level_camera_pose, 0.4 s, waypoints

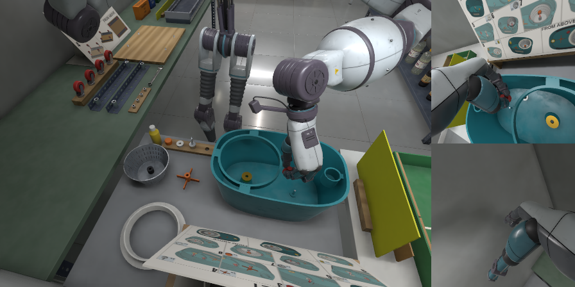R -292 -31 387, 30 43 -85, -92 -11 -37, 119, tips 21 -14 152, 30 130 154, 6 130 155. L 189 526 336, -2 97 23, -41 -22 89, 3, tips 21 -46 154, 34 -69 156, 9 -70 155. Camera 749, -2 78 63, 100 2 0
R427492347530543415408489463119t500500500i500500500m500500500 L547631334498597523459478589003t500500500i500500500m500500500

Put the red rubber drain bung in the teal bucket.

L554636330491597520429479567000t500495499i499503499m500501499
